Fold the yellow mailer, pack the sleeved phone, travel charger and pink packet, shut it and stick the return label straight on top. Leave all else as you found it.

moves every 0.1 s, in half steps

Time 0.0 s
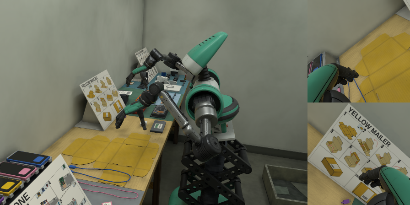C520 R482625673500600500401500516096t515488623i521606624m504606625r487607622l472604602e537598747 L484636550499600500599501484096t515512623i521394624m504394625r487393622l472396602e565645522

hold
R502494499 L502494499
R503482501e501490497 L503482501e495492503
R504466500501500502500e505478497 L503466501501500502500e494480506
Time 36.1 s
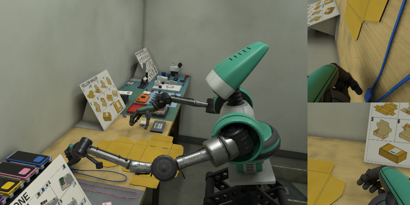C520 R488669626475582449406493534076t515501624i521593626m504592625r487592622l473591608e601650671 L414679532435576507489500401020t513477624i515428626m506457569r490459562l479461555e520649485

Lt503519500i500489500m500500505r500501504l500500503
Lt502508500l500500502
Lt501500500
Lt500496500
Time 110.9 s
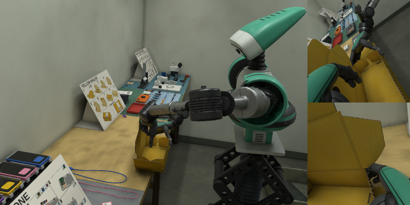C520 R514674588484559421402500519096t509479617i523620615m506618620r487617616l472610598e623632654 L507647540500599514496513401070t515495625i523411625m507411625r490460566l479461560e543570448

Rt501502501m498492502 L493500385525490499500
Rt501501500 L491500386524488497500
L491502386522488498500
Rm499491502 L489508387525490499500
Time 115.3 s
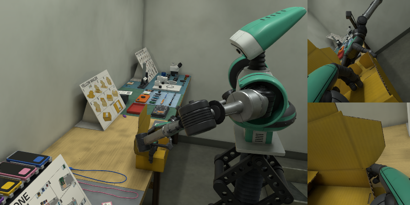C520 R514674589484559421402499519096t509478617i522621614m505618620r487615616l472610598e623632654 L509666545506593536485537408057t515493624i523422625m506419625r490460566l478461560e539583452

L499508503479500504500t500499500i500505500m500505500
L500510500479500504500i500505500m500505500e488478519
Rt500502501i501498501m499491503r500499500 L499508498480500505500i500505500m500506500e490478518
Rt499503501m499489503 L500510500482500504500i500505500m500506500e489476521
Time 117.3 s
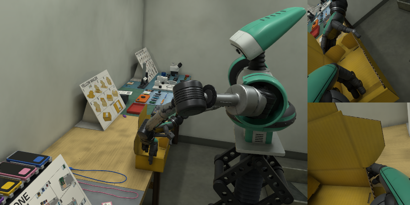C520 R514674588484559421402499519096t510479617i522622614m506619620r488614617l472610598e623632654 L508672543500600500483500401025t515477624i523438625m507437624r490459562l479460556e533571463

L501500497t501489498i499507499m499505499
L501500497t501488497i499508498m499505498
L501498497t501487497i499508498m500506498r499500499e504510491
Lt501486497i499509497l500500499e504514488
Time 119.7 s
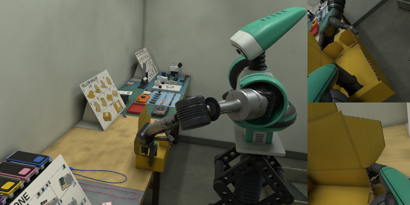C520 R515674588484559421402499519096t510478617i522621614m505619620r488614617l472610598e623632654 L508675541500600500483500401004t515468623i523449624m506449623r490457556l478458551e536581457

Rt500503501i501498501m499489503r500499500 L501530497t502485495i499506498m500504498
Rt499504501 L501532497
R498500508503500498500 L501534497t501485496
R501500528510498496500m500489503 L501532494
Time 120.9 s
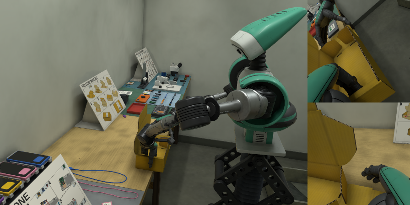C520 R517673605488574434401499517096t515477618i521616619m504616619r488617616l472613595e625623662 L508676541498600500483500401005t516470624i523450624m506450622r490457553l478458551e535582458

L496502500500500500500
hold
hold
hold
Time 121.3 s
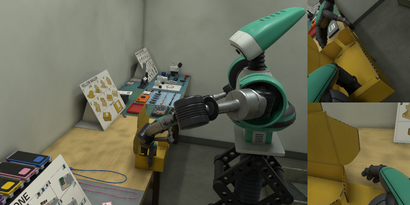C520 R516673605488574434401499517096t515477618i521616619m504616619r488617616l472614595e624623662 L507676542497600500483499401005t516468624i523449625m506449623r490456555l478458551e535581458

hold
L501508497
R501502502 L506522494501500494500
R503504501499500498500 L510534489499500491500
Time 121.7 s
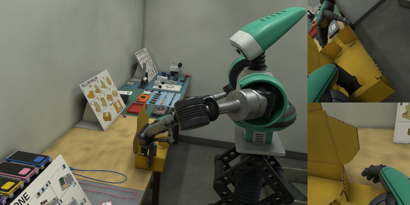C520 R517673605488574434401499517096t515477618i521616619m504616619r488617615l472614595e625623662 L507676541498600501483500401005t516469624i523449625m506449623r490457554l478458551e535582458

L510536489499500491500
L511534491
hold
hold
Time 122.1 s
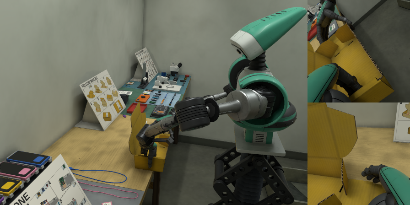C520 R517674605489574434401500517096t515477618i521616619m504616619r488617615l472614595e625623662 L507676541499600501483500401004t515469624i523450624m506450623r490457553l478458551e535582457

hold
hold
hold
R499498498
R501498497
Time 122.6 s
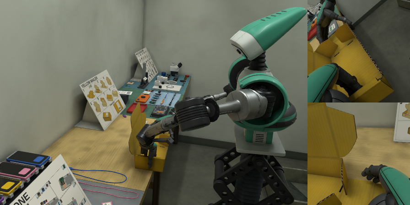C520 R517674605488574434401500517096t515477618i521616619m504616619r488617615l472614595e625623662 L507676541498600500483500401004t515469624i523450624m506450623r490457553l478458551e535582457

hold
hold
hold
L509534492
L509538492
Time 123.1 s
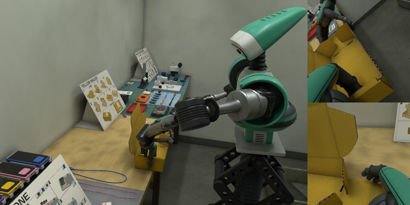C520 R518673605488574434401500517096t515477618i521616619m504616619r488617615l472614595e625623662 L507676541498600500483500401004t515469624i523450624m506450623r490457553l478458551e535582458

L509540492
R496500500 L509542492
L509540492
hold
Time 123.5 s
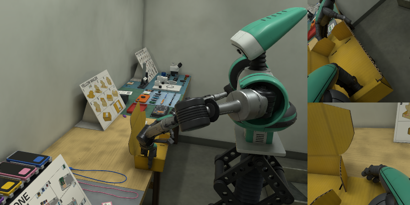C520 R518673605488574434401499517096t515477618i521616619m504616619r488617615l472614595e625623662 L507677541498600500483500401005t515470624i523450624m506450622r490457552l478458551e535583458

hold
hold
hold
Rt500503501i501497502m500499501r499496502l500499501
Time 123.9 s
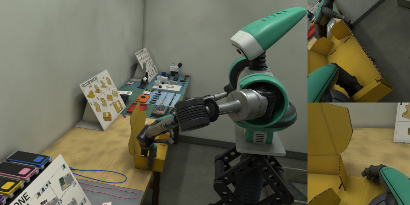C520 R518673605488574434401499517096t515477618i521616619m504616619r488617615l472614595e625622662 L507678541498600500483500401005t515470624i523450624m506451622r490457552l478458551e535583458

Rt500506503i502494504m501495503r500461502l501482509
Rt500509505i502493505m502492505r501428478l505443505
Rt500509504i502494503m502491505r502430455l507429478
Rt500507503i501495502r503460453l506447458
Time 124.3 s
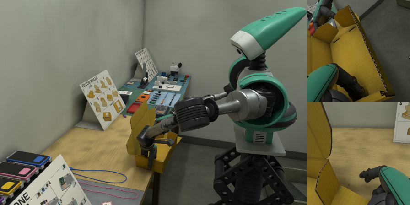C520 R518673605488574434401499517096t515484621i523610622m506611623r487562609l474574606e625622662 L508678541498600499483499401006t514471624i522452623m506450623r490457552l478458551e535583458

Rt500504501l503480461
Rt500502501r500499493l501499481
Rt500502501r500500498l500501494
Rt502502501r500500498l500501497 L506524494
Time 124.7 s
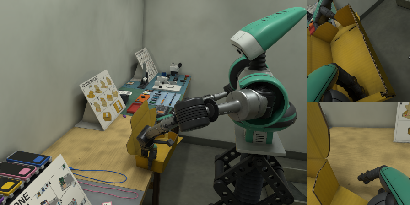C520 R518673605489574434401500517096t515487623i523603625m506606625r490540570l479539561e625622662 L508678541498600500482499402006t514471624i522452623m506449623r490457552l478458551e535583458

Rt500502501l500500498 L506518494
Rr500500498 L506510494
Rr500500498 L506504494
L506500494
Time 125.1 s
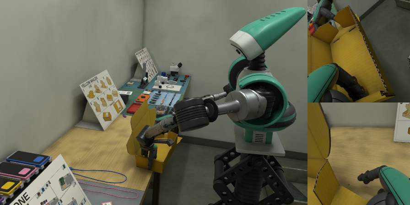C520 R517673605489574434401500517096t515488623i523603625m506606625r490540568l478539559e625622662 L508678541499600499482499402006t513471624i523452624m506449623r490457553l478458551e535583458

Ll500500499
Rr500500499
hold
hold
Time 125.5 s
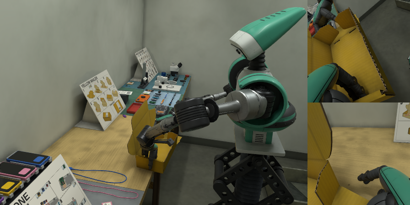C520 R517673605489574434401500517096t515489623i523603625m506606625r490540566l478539559e625622662 L508678540499600500482500402006t513471625i523452624m506449623r491457553l478458551e535583457

L500504500497494499500
L499504503492492502500e495490510
Rt500499500 L498504504490492504500
R500502500 L496504505490492504500e492488517
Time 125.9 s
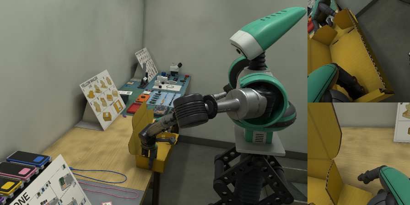C520 R517673605489574434401500517096t515488623i523603625m506606625r490540566l478539559e625622662 L508678541496600495486494401005t514470624i523451624m506448623r490457553l478458551e534580459

L496504505489492505500i499504498
L494504506489492505500t502484495i499505498e491486520
L496504505489494505500e490488522
L496504505489492505500e490488525
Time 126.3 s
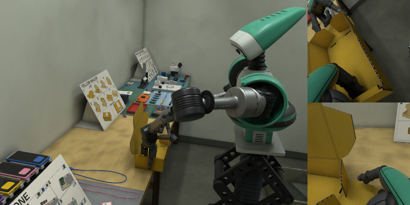C520 R517673605489574434401500517096t515488623i523603625m506606625r490540566l478539559e625622662 L507678542493599487491486401005t515470624i523450624m506449623r490456554l478458551e532577463

L496504505489492505500
L494504506490492506500e491488527
L496504505
hold
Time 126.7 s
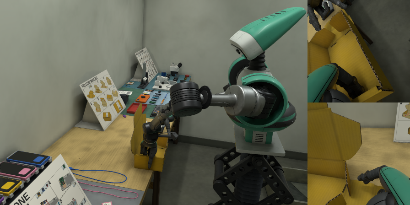C520 R517673605489574434401500517096t515488623i523603625m506606625r490540566l478539559e625622662 L507679543491598481496480402005t515470624i523451624m506449623r490456555l478458551e531574468

L500504500500500500500
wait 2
L502502499500502500500
L505502497500506500500e502512492
L510502496500508500500e503518486
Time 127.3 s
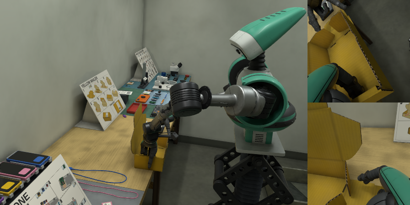C520 R517673605489574434401500517096t515488623i523603625m506606625r490540566l478539559e625622662 L507678543491598481495480402005t514470624i523451624m506449623r490456555l478458551e531575467

L511502495500506500500e506516482
L508502498500504500500
hold
L502502499t500485495i498506497
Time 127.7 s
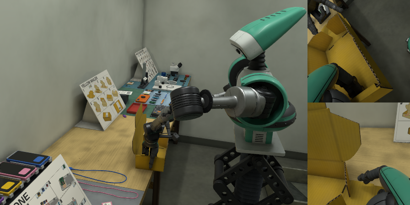C520 R517673605489574434401500517096t515488623i523603625m506606625r490540566l478539559e625622662 L508678542490598481492480402005t515470624i523450624m506449623r490457556l478458551e532577465

hold
hold
R496500493500498500500t500507501i500496500m500494500
R492500486500494500500t500513501i500490500m500489500
R489500481500492500500t500514501i500491500m500488500
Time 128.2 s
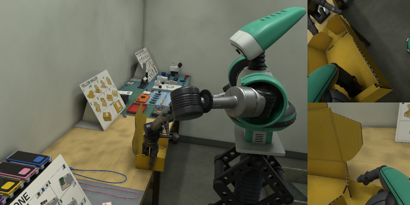C520 R517674603490574434401500515091t515493624i523598627m506600625r490540566l478539559e624623662 L508679542490598481492480402005t514470624i522450624m506449623r490457556l478458551e532577465

R487500482500494500500i500494499m500489500
R490502483502494499500i500500499m500495500
R490500480500494500500t500501498i500497499m500496500
R490500480500494500500t500499500i500496500m500496500
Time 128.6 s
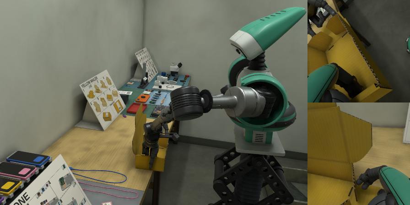C520 R515674600493574433401500510073t515503624i523592625m506591625r490540566l478539559e620626660 L508679542490598481492480402005t514470624i522450624m506449623r490457556l478458551e532577465

R491500477t500501500i500499500m500499500
R493500474i501499500
R495500468i501500500m500501500 Lt499485496
R495500465
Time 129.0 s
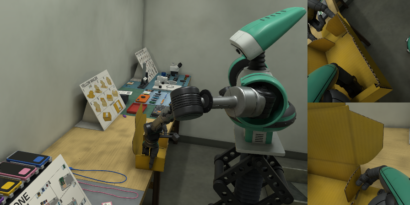C520 R513674595494574433400500509070t515504624i523589625m506589625r490540566l478539559e618629657 L508679542490598481492480402005t514470624i522450624m506449623r490457556l478458551e532577465

R495500465
R495500465
R495498465i501501500
R495500465
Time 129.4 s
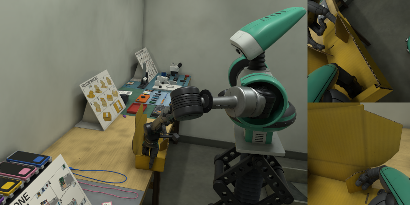C520 R512674588494574433400500509068t514505624i524588625m506589625r490540566l478539559e616632654 L508679542490598481492480402005t514470624i522451624m506450623r490457556l478458551e532577465

R496500467t502499500i501502500
R505500474500502500500i500501500
R512500481500508500500t502498500
R518500487500512500500
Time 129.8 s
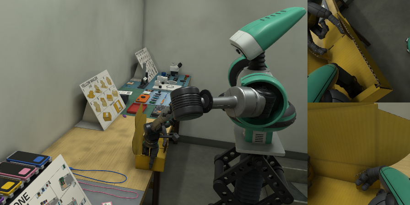C520 R513674583493574434401500511069t515505624i524590625m506588625r490540566l478539559e617635651 L508679542490598481492480402005t514470624i522451624m506450623r490457556l478458551e532577465

R518500491500512500500m501502500
R513500494t501498500
R504500500
R503500524
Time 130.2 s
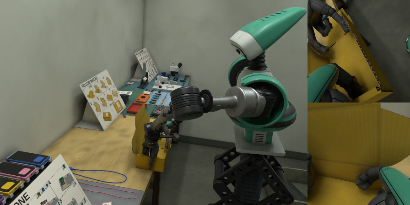C520 R515674582489574434401500516070t516505625i524590625m506589625r490540566l478539559e620637650 L508679542490598481492480402005t513470624i522451624m506449623r490457556l478458551e532577465

R507500550
R513500567
R514500569
R512500570500498500500t499498500m500499500
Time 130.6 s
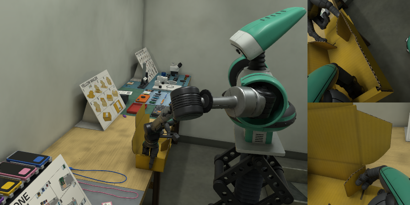C520 R517674593489574434401500516071t516504625i524589625m507590625r490540566l478539559e623629657 L508679542490598481492480402005t513470624i522451624m506449623r490457556l478458551e532577465

R509500565t499500500
R506500541
R502500515
R501500502
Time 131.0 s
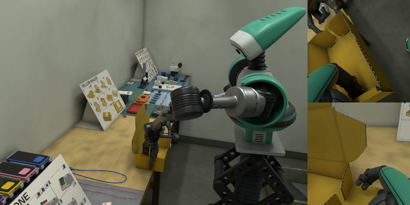C520 R519674602490574434401500516071t515503625i524589625m507589625r490540566l478539559e625623662 L508679542490598481492480402005t513470624i522451624m506449623r490457556l478458551e532577465

hold
hold
Rt500501500
hold
R502500499
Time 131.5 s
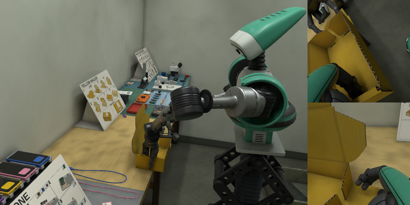C520 R519674602490574434401500515070t515504625i524589625m507589625r490540566l478539559e625623662 L508679542490598481492480402005t513470624i522451624m506449623r490457556l478458551e532577465

hold
hold
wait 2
Re509520485
Re519538470
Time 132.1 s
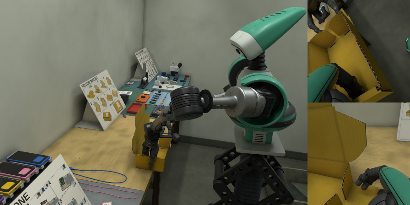C520 R519674602490575434401500515070t515504625i524589625m507589625r490540566l478539559e626624661 L508679542490598481492480402005t513470624i522451624m506449623r490457556l478458551e532577465

R501500497e523548460
Re521548457
Re514536466
hold
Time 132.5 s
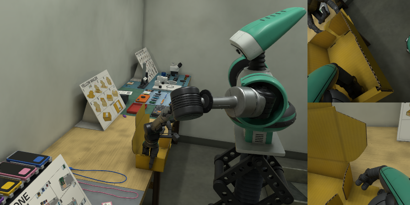C520 R519674602490574434401500516070t515504625i524589625m507589625r490540566l478539559e630633653 L508679542490598481492480402005t513470624i522451624m506449623r490456556l478458551e532577465

hold
hold
R504498514504500507500 Lt500490497i500503499m500502499
R511496529509498515500 Lt500498500i500501500m500501500e501510497
